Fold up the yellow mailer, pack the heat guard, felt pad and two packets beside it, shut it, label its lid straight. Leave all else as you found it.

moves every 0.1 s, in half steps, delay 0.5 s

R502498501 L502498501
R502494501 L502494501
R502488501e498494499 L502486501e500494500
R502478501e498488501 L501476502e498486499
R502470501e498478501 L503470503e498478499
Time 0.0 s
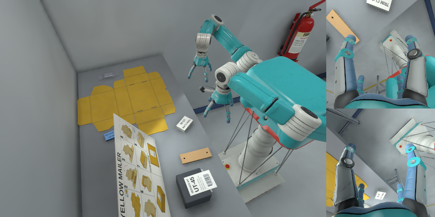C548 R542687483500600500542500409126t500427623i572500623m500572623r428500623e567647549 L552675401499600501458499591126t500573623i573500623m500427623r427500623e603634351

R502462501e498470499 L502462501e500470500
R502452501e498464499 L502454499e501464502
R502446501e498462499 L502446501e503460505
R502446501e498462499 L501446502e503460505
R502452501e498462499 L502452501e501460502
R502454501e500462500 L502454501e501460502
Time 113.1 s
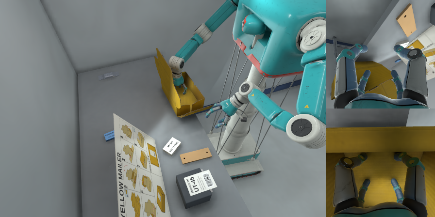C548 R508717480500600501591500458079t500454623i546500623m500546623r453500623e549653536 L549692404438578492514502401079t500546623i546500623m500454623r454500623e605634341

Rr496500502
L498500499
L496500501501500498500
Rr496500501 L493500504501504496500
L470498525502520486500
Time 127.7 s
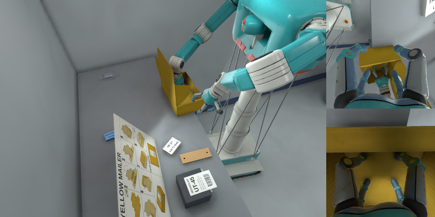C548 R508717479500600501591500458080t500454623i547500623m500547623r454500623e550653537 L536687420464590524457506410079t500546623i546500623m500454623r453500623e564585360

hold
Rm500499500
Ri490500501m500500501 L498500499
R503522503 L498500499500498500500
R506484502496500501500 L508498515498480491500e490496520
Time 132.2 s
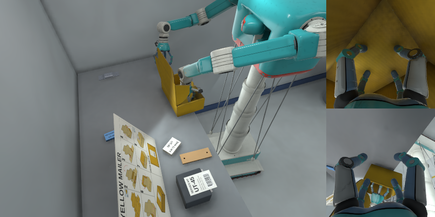C548 R487695525494592461598498480079t500454623i546500624m500546623r454500623e555647580 L519717457500600500536500407079t500546623i546500623m500454623r453500623e552616413

L502514501
L502516501
L504518499
Li499500501
hold
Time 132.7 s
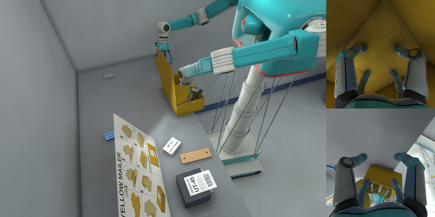C548 R487695525494592461598498480079t500454623i546500624m500546623r454500623e555647580 L519717457500600500536500407079t500546623i547500623m500454623r453500623e552616414

Lm500500501
hold
R490498497
R464496481499498498500 L502520501r502500501
R437494465497496497500 L502522501i498500502
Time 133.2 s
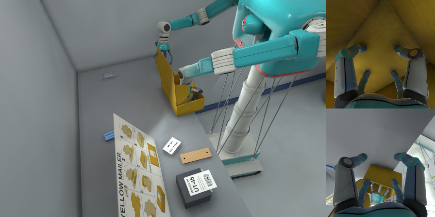C548 R488695525494592461598498480079t500454623i546500624m500546623r454500623e555647580 L519717457500600500535500407079t500546623i547500622m500454623r453500623e552617413

R428496454495494496500
R441500450489494495500 Lt500501500
R485504442479496492500 Lm500500501
R526510445472498490500 L504520499
R549510483479500494500 Li497500502
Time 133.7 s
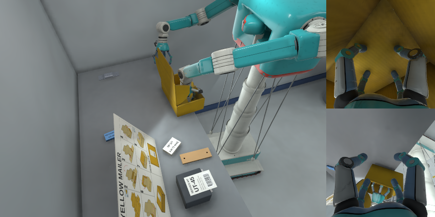C548 R485694523495592460598497481079t500454623i546500624m500546623r454500623e552646577 L519717457500600500535500407079t500546623i547500622m500454623r453500623e552617413

R553504517492504500500 Lr501500502
R558502523499508502500
R562500509501512502500 Lt500499500
R562490495501512502500r501500500 Li497500501
R559478483503512503500 Li496500501
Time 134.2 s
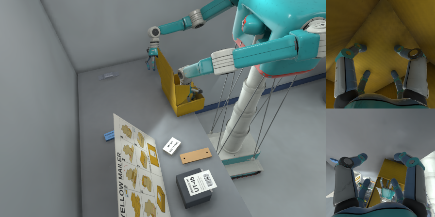C548 R477695509503585447598489486079t500454623i546500624m500546623r454500623e543643562 L519717457500600501535501406080t500547623i547500623m500454623r454500623e552617413

R552472471505510504500 Lr501500501
R544470461505508505500
R527472449505506505500e505514483
R511478439507504506500
R493484436509502507500r497500501 Li495500501
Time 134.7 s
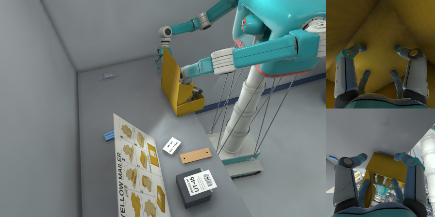C548 R493695511496583445597490478079t500454623i546500624m500546623r453500623e558652575 L519717457500600500535500406079t500546623i547500623m500454623r454500623e552617413

R479488436511500505500r496500501
R466494443511500505500r496500500 Lr500500501
R462498450510500503500r496500500
R473500470
R487500488r495500500 Lm500499500
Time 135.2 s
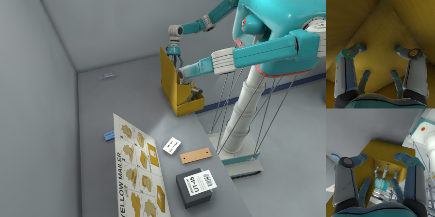C548 R502688500488586450595496470079t500454623i546500624m500546623r457500623e561656574 L519717457500600500535500406079t500546623i547500623m500454623r454500623e552617413

R492500498 Li494500501
R492500500
R492498498r495500500
R499498504
R521500529496500499500r496500499
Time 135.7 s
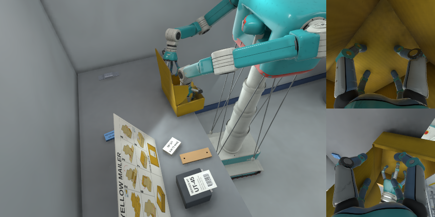C548 R496687486484589457595502470079t500454623i546500624m500546623r455500624e552653562 L519717457500600500535500407079t500546623i547500623m500454623r454500623e552617413

R539502555490500497500 Li494500501r500500501
R536506572487498494500e554518565
R519514578488498492500r499500500 Lr500500501
R495522576490496491500r501500500 Lr501500500
R482522572496498491500r503500501 Li493500501
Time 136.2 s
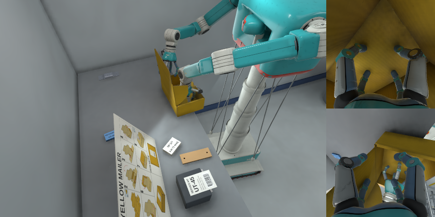C548 R495687486484589457595502470079t500454623i546500624m500546623r453500624e551653561 L519717457500600500535500407079t500546623i547500623m500454623r454500623e552617413

R493504569509512492500
R510486559519522493500
R512482539518518497500r501500500
R505490518509508498500 Lr501500501
hold
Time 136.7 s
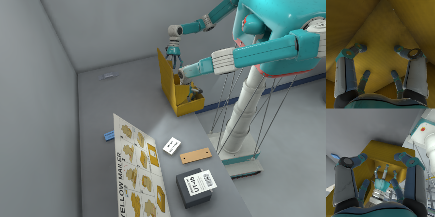C548 R502690504490585449596495472079t500454623i546500624m500546623r450500623e562655576 L519717457500600500535500407079t500546623i547500623m500454623r453500623e552617413

hold
hold
hold
hold
R496500499
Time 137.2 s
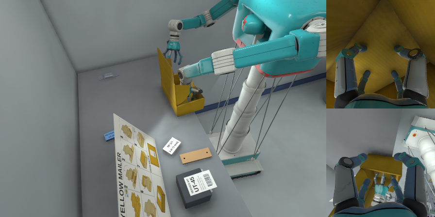C548 R502689517488590459591494460079t500454623i546500624m500546623r453500623e564652584 L519717457500600500535500407079t500546623i547500623m500454623r453500623e552617413

Lr501500502
R496500499 Li492500502
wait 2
R498496501 L503470503499500502500i493500501
R498492501 L505420505496502505500m500501500r502500501
L502386509495500509500i501500499r501500499e480390488
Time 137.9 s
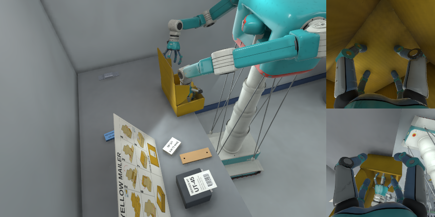C548 R502689517488590459591494460079t500454623i546500624m500546623r453500623e564652583 L519717457500600500535500407079t500546623i547500623m500454623r453500623e552617413

L516386511497500510500i505500499r500500499e487390496
R504496501e501504496 L548412516498500508500
R508498500502500501500 L579444514496500505500
R541504508508502502500 L590468484496500507500i502500500
R577508520515502504500 L582476446497502512500
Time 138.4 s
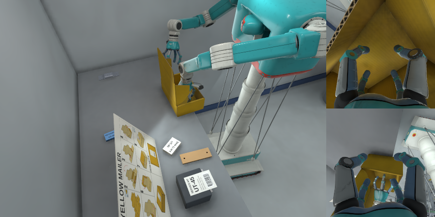C548 R501688517488590459591493460079t500454623i546500624m500546623r453500623e564652584 L519707458498600499535500406080t500546623i540500624m500453623r454500624e550609412

R597512524517502505500 L573486419497510512500
R599512518517502507500e562512532 L562490405500520508500e507460448
R593520502517502507500e556518514 L554494397503530505500e511470426
R583524478515502506500e543526494 L550494398503536503500e515480411
R571528449510502507500 L552490398501534496500e521482412
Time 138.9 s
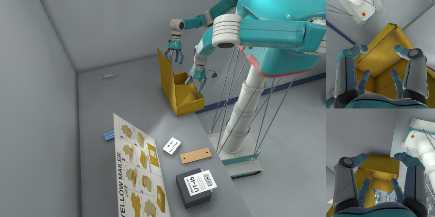C548 R507689518487592462591496459079t500454623i546500624m500546623r453500623e566653585 L534689457489599496534500406079t500546623i546500623m500454623r454500623e549585411

R558532429508502509500 L553484401498530491500e530484402
R552534421508502509500 L552480405494526490500e539490391
R550534419507502510500 L552480405493524490500e551494388
R550534419506502510500 L553478403493524488500e564494391
R550532421506502508500 L550480410493522488500e567492403
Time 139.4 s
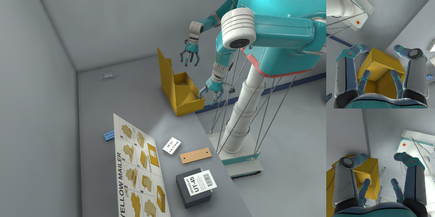C548 R531694518480595476590508458079t500454623i546500624m500546623r453500623e580656591 L550687432482598501511503401079t500546623i546500623m500454623r454500623e551574395

R550534421508502509500 L532486445496514493500e546496442
R543534423507502510500
R514536437 L500498500498500499500
R482534453501500502500
R463520469
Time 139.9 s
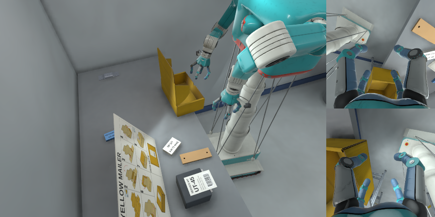C548 R544703497471594482588519456079t500454623i546500624m500546623r453500623e584668574 L564682405492600499487498401079t500546623i546500623m500454623r454500623e564571366

R458506478
R474498488
R492498498
hold
hold
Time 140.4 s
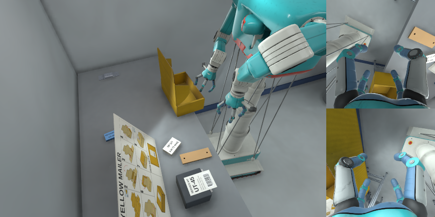C548 R548713480466593487586526457079t500454623i546500624m500546623r453500623e586673557 L566681401494600498483497401079t500546623i546500623m500454623r454500623e570570358

hold
hold
R502496501
R504496501
hold
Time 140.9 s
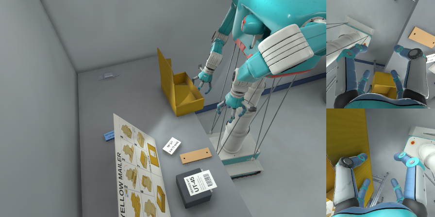C548 R543713478466593487586526457079t500454623i546500624m500546623r454500623e582672554 L566681401494600498483497401079t500546623i546500623m500454623r454500623e569570358

hold
hold
R471498494499502504500
R439500487498504506500
R426498483498504506500e468492474
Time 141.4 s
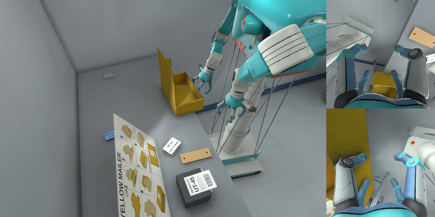C548 R543713478466593487586526457079t500454623i546500624m500546623r454500623e582672554 L566681401494600498483497401079t500546623i546500623m500454623r454500623e569570358

R428498484498504506500
R430498484498504508500
R430496484498504508500
R429496486498504506500
R427496487498504506500
R427496487498504506500
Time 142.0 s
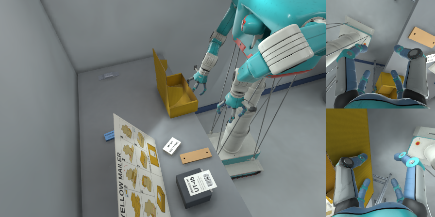C548 R533713476462592487585528455079t500454623i546500624m500546623r454500623e577671551 L566681401494600498483497401079t500546623i546500623m500454623r454500623e569570358

R429494488498504506500
R430494489498504506500
R430496489496504505500
R429496488496504507500
R428496490498504508500
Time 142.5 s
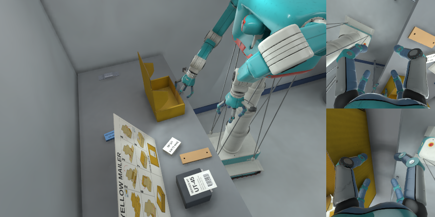C548 R513713472457589487581532451079t500454623i546500624m500546623r454500623e567666544 L566681401494600498483497401079t500546623i546500623m500454623r454500623e570570358

R430494490498504506500
R442494492499504504500
R505488505
R568482517501498498500e535538543
R573476529501500496500
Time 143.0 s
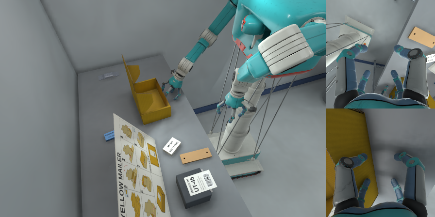C548 R493713469452587487577535447079t500454623i546500624m500546623r454500623e558660536 L566681401494600498483497401079t500546623i546500623m500454623r454500623e570570358

R546470534502502494500
R549470545503502490500
R571468558504500485500
R585468566505500483500
R588468564505500483500
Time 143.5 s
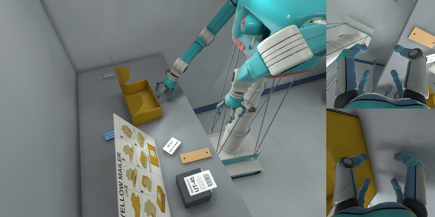C548 R488711469450586488576536446079t500454623i546500624m500546623r454500623e556658535 L566682400494600498483497401079t500546623i546500623m500454623r454500623e570570358

R588468563505500481500
R588468563505500481500e540512551
R588470564505500481500e543512547
R588470564505500481500e541510547
R588468564505500481500e539506546
